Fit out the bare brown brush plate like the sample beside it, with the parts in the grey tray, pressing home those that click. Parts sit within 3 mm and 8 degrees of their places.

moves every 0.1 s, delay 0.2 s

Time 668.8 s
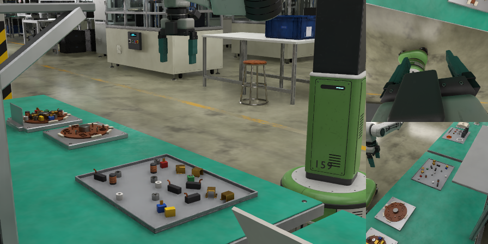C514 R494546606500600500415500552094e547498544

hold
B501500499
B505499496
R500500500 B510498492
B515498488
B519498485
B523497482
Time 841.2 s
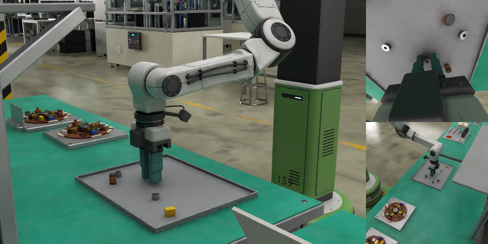C514 R479601499500600500440500580019e552526534

hold
hold
R500491500
R500481501
R495471508
R488467518
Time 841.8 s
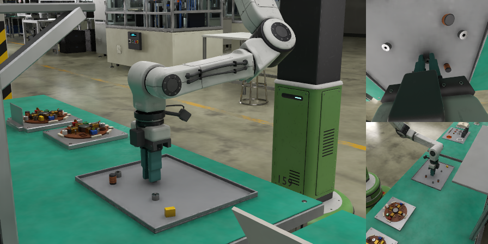C514 R479599499500600500440500580015e552526534

R481472529
R475480537
R471488542
R471494544
R471498544
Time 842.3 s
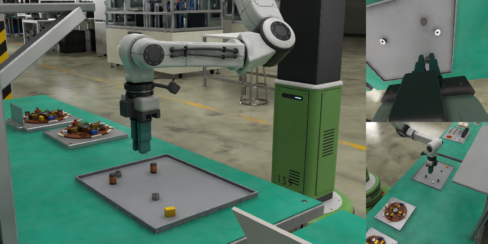C514 R471585510500600500440501580015e551526534

R470499544
R470499544e473509508
R471499544
R471500544
R470500544
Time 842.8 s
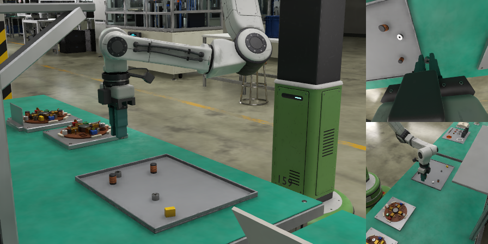C514 R455583534501600500440501580015e537532538

R470500544
R471500544500500501500
R471500543
R471500543
R471499544e463499510
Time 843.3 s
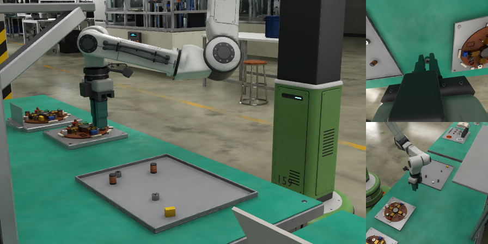C514 R439583558501600500440501580015e520537546

R470499544e461495507
R470500543e460492508
R470500544
R470500543
R471502542
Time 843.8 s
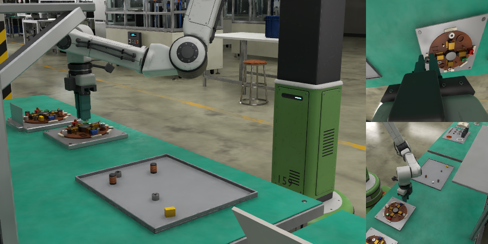C514 R423583582501600499439501580015e500536553

R475508536
R480513527
R489513514
R496512504
R499507499
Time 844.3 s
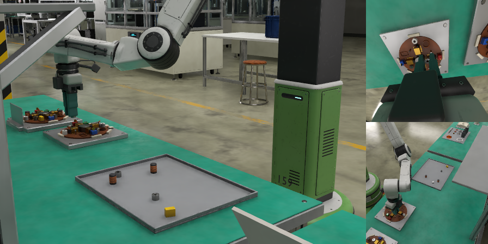C514 R409587603501600499440501580015e481530561

hold
hold
hold
R500501500
R500503500
R500505500
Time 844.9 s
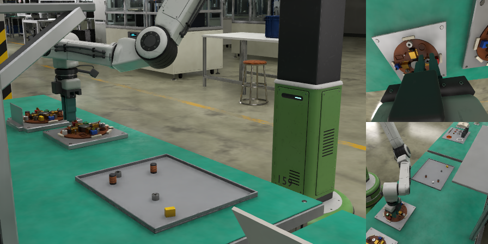C514 R408590604500600500440500580015e480530562

R500506500
R500506500
R500505500
R500505500
R500505500
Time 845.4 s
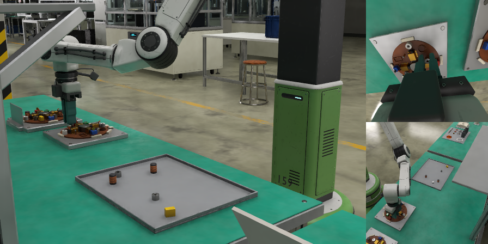C514 R408593604500600500440500580015e480530562

R500505500
R500505500
R500505500
R500504500
hold
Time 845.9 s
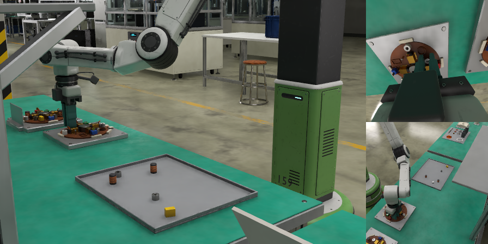C514 R408596604500600500440500580015e481531563

hold
R500501500500500500510
R500500500500500500504
hold
hold
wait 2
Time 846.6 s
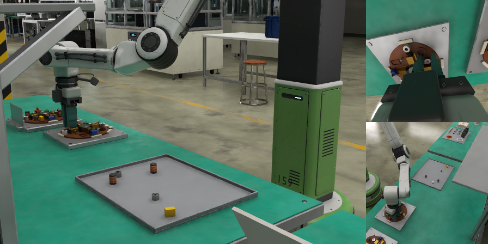C514 R408597604500600500440500580025e480531563

hold
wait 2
R500491500e497497495
R501482498
R506474489500498500500
R512471478500496499507
